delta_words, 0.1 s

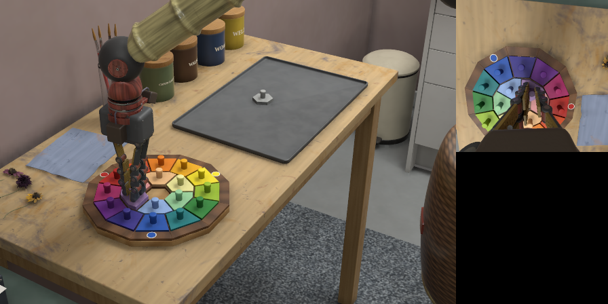R -194 817 1175, -1 100 0, -91 -1 41, 12. Base. Camera 1721, 0 53 85, 100 0 0

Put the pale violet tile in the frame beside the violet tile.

R right 1 down 6 tipaway 0 close 12
